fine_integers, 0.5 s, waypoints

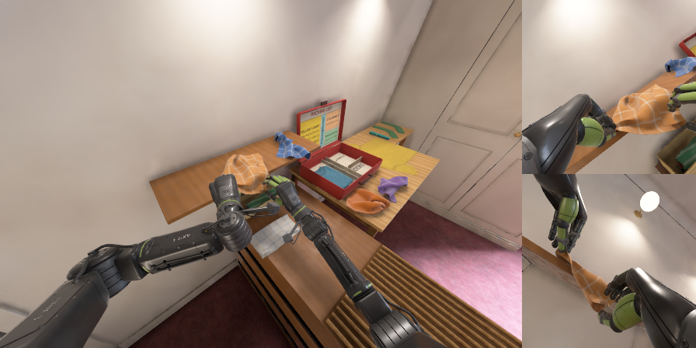R 601 -53 996, 74 60 -30, 26 16 95, 28, tips 15 25 124, 21 68 125, 4 68 125, -12 66 122, -27 68 109. L 537 72 1054, 67 10 -73, -69 -25 -67, 0, tips 13 -41 125, 19 -50 125, 5 -50 126, -13 -47 122, -27 -49 109. Base. Head -3 38. Camera 110 -4 1450, 79 -4 -62, -5 -100 0
60095,-5286,99553,9825,19723,14676,2821,1547,2486,12428,2083,6802,12529,366,6812,12528,-1205,6618,12186,-2709,6824,10935,53749,7242,105404,-20280,15033,-7071,0,1280,-4146,12457,1946,-4993,12542,483,-5010,12572,-1254,-4683,12157,-2709,-4933,10948,0,0,0,-506,6624

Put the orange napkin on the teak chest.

60049,-5274,99737,10044,19980,14395,1386,1457,3171,12430,2083,5949,12537,367,5945,12537,-1205,5862,12188,-2707,6059,10935,53765,7222,105403,-20275,15032,-7064,0,1753,-6361,11518,1986,-3717,12025,477,-4435,12290,-1254,-4677,12158,-2716,-4926,10948,18,8,2,-508,6626
